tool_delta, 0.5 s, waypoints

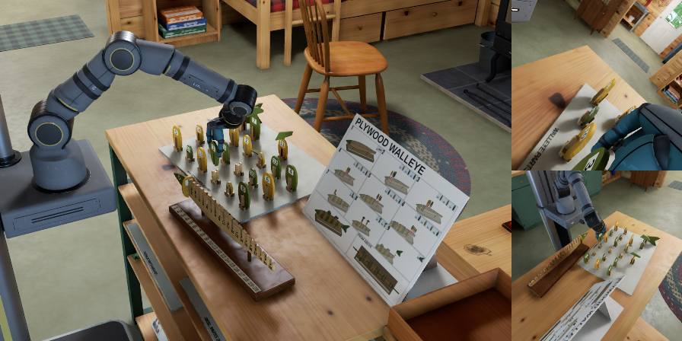R -113 939 1597, -10 99 -6, -48 1 87, 26, tips 13 12 104, 12 64 105, 6 37 53. Base. Camera 1059, 0 53 85, 100 0 0

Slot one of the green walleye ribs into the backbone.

R525479459494500547485t501521496i503480495m500500500
